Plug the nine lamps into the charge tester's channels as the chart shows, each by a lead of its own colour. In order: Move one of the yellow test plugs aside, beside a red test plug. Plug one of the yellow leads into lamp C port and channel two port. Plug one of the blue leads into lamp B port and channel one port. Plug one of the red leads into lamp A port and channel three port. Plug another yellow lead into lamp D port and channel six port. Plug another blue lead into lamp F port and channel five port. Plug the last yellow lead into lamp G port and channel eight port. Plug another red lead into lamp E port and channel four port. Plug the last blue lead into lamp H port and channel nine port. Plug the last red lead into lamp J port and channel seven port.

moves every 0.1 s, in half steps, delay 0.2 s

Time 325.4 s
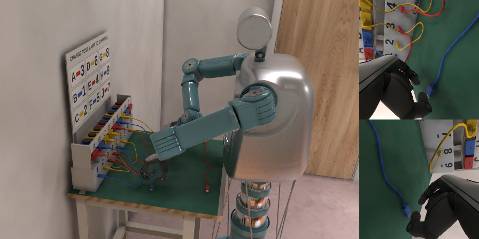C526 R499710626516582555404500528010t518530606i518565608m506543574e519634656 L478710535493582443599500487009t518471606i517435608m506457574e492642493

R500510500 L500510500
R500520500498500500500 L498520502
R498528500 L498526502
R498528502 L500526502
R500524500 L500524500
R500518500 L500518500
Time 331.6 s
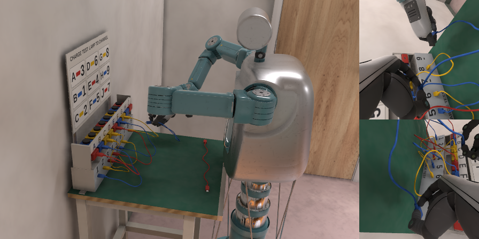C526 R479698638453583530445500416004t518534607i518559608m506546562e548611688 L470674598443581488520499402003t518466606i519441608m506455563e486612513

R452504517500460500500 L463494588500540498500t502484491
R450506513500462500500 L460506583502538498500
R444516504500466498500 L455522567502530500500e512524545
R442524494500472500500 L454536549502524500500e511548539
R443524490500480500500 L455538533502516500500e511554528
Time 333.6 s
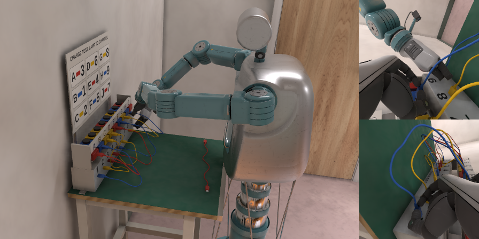C526 R452704640446584507489501401004t518533607i519559608m506546562e531617676 L449680626445583513480502402004t517466606i518441608m507455562e492625531

R494500501 L496500503e503512504
R494500501 L496500501e502510502
L494500499t501492497i502508496m500500501e500504502
R494500501t500510495i502490494 Lt501491496i502509495e500504502
Rt500512494i502489493 L494502499t501489495i502511494
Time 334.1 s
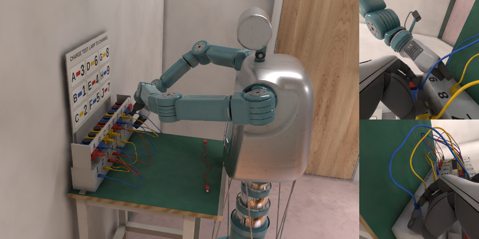C526 R451704640446584507489501401004t519533607i519559608m506546562e530617676 L449680627445583513480502402004t518467606i518441608m507455562e492628531

Rt500510495i502490494 Lt501487494i502512493
Rt500512494i502489493 Lt501486493i503514492
Rt500514493i502487492 Lt501484492i503515491
Rt501515492i502486491 Lt501484491
Rt501517491i502484490
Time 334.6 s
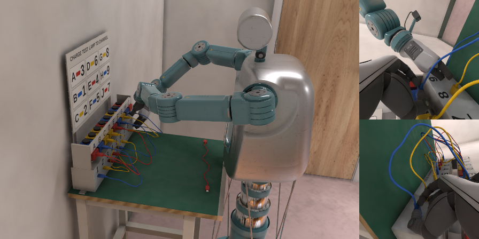C526 R451704641446584507489501401004t519533606i520559608m506546562e530617675 L449680627445583513480502402004t518467606i518441607m506455563e493628531

hold
Rt501518490
hold
hold
R494502501502500500500 L494502499
R492502501 L492502499
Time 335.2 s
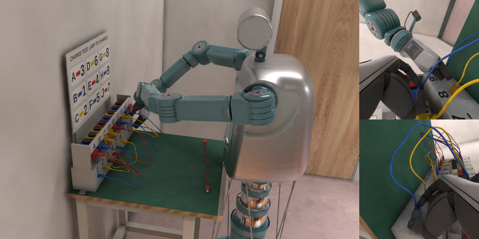C526 R451704640446584507489501401004t519533607i518559608m506546562e530617675 L448680627445583513480502402004t519466606i519441608m506455563e492628531

R491502504502500500500 L490502500502500500500
R489502504 L490504500
R489502504502500502500 L488504500500500500500
R489500504
R487500505 L486502499
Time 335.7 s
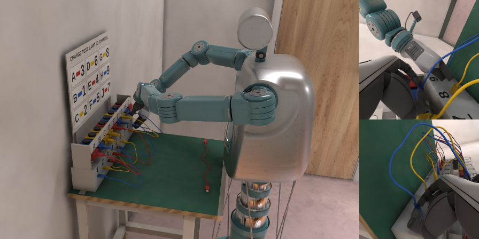C526 R451704640446584508490503401004t519533607i518559608m506546562e529617675 L448680627445583514480503402004t519466606i520441608m506455563e493629532

L486502501
R485500505 L486504503
R485500505 L486504499
R482502503 L485504495
R485502505 L483504497
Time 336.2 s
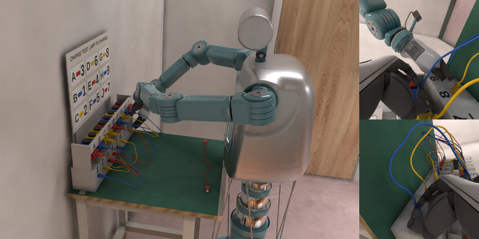C526 R450704640446584508490503401004t520534606i518559608m506546562e529617674 L448680627445583514480503402004t520466606i520441607m506455563e493629532

R485500509 L482504501
R485500507t498517490 L484504499
R483500505 L485502497
R483500505 L485502497
R483500507 L483502497
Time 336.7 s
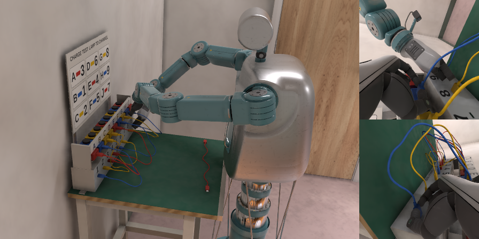C526 R450704640446584508490503401004t520534606i518559608m506546562e529617674 L447680627445583514479503402004t520466606i520441607m506455563e493629533

L484502499
R485500507 L482504499
R485500505
R483500505
L487502498
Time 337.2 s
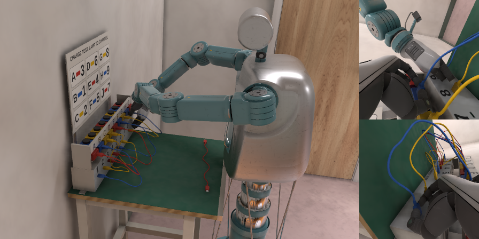C526 R449704640446584508490503401003t520534606i518559608m506546562e528618673 L446680627445583514480503402004t520466606i520441607m506455563e494629533

hold
hold
Rt498517491i504483489
hold
hold
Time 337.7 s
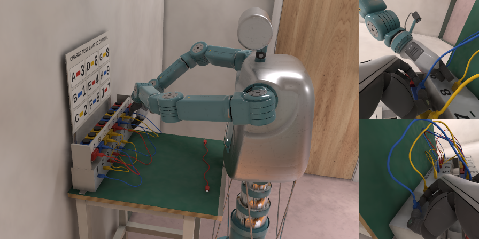C526 R448704641446584508490503401003t520534606i518559608m506546562e528618673 L446680627445583514480503402003t520466606i520441607m506455563e494629534

hold
hold
hold
Lt499485493i502515491
hold
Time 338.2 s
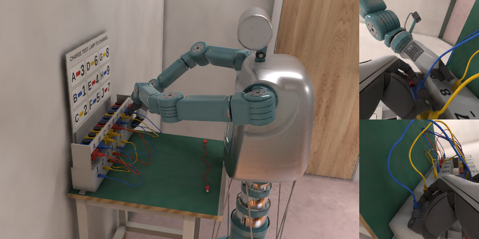C526 R448704641446584508490503401003t519534606i518559608m506546562e528618673 L446680627445583514480503402003t520466605i520441607m506455563e494629534

hold
hold
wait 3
R494500503 L491502498t499489495i502511494
R496500503 L493502497t500497499i501504499
Lt500501500i500499500
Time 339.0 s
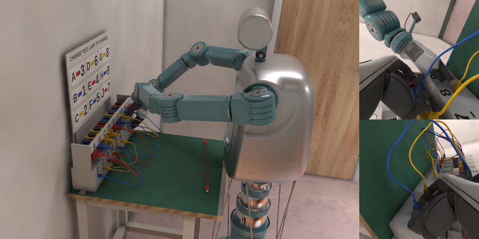C526 R448704641446584508490503401003t519534606i518559608m506546562e528618673 L446680628445583514480503402003t520466606i518441607m506455563e494629534

L497500496t500502500
L504500497t500502500i500498500
L512502498t500503500i500498500
L516502497t500503500i500497500
L516500497
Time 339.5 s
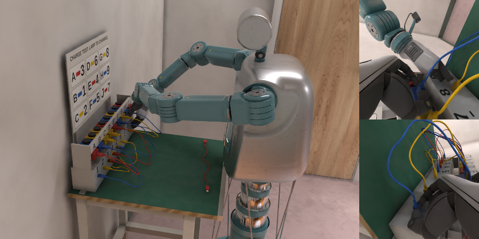C526 R448704641446584508490503401004t519534607i518559608m506546562e528618673 L447680627445583513480503402007t520469606i518439607m506455563e493629532

L510500498t499501500i499498500m500501505
Lt498500500m500502507
Lm500502507
Lm500500506
Rt498517490i504482488 Lm500500505
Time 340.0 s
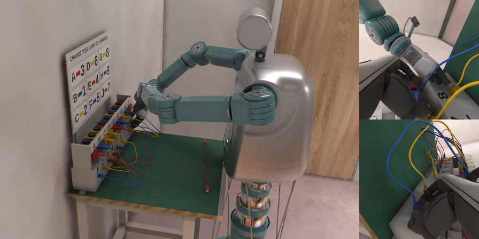C526 R448704641446584508490503401004t519534607i518559608m506546562e528618673 L449680627445583513480503402009t518471606i518436607m506457569e492629530

hold
hold
hold
L498500502
hold
hold
